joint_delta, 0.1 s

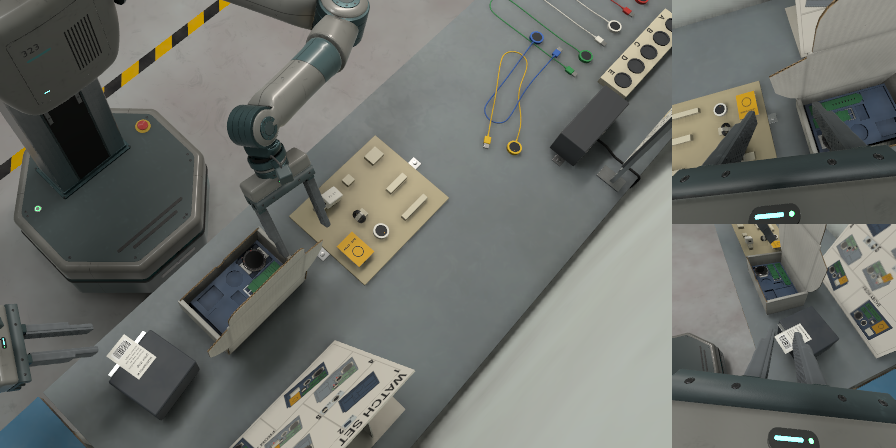R joints 42 52 -3 109 -83 96 -23, 584 -332 164, 34 66 -67, 89 -46 0, 30. L joints 87 30 -78 111 -123 90 70, 698 88 113, 59 -7 -81, -12 -99 0, 91. Torso joints 610. Base. Camera 1005 -297 1395, -20 32 -93, 72 69 8

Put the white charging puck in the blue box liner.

R500500500499500500500500 L486589516482531423366500 B500500500
